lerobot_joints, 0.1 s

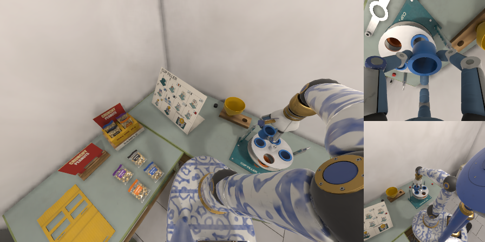R joints 3 -14 -38 126 -11 57 -14, 282 -233 288, 11 -11 -99, 92 -36 14, 47, tips 0 -31 146, 27 16 146, -28 16 146. Torso joints 588. Base. Camera 12 152 756, 57 1 -82, 1 -100 0
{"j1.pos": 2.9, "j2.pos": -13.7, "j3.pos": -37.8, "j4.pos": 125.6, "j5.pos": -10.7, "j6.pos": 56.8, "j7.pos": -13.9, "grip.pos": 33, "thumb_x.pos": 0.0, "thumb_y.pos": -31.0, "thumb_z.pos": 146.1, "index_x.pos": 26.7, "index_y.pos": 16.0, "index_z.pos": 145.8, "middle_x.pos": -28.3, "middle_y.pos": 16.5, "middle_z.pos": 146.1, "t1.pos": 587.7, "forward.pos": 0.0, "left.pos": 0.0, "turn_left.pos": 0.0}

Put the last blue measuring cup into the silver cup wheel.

{"j1.pos": 6.0, "j2.pos": -16.6, "j3.pos": -43.3, "j4.pos": 130.8, "j5.pos": -14.4, "j6.pos": 52.8, "j7.pos": -13.1, "grip.pos": 23, "thumb_x.pos": 0.0, "thumb_y.pos": -24.4, "thumb_z.pos": 144.4, "index_x.pos": 19.0, "index_y.pos": 12.1, "index_z.pos": 143.2, "middle_x.pos": -17.7, "middle_y.pos": 9.2, "middle_z.pos": 142.8, "t1.pos": 588.3, "forward.pos": -0.1, "left.pos": 0.0, "turn_left.pos": 0.0}
